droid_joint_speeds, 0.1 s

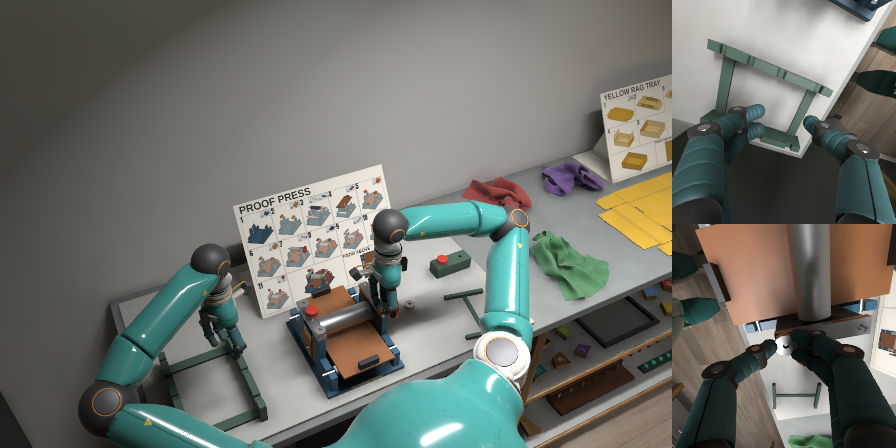R joints 124 77 -60 124 -63 102 -85, 382 -173 162, 2 0 -100, 97 -26 2, 14, tips 0 -16 144, 12 15 146, -12 15 146. L joints 129 74 -70 107 -65 103 -102, 454 184 181, -1 -1 -100, -98 -20 1, 42, tips 0 30 146, 12 -29 146, -12 -29 146. Torso joints 376. Base. Camera -372 443 1177, 65 -42 -63, -54 -84 0

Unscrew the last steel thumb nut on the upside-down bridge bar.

[-0.22, -0.07, 0.25, -0.04, -0.03, 0.13, -2.21, 1.00, 0.000, 0.000, 0.000, 0.000, 0.000, 0.000, 0.000, 0.000, 0.000, -0.01, 0.00, 0.00, 0.00, 0.00, -0.01, 0.00, 0.67, 0.000, 0.000, 0.000, 0.000, 0.000, 0.000, 0.000, 0.000, 0.000, 0.003, 0.000, 0.000, 0.00]
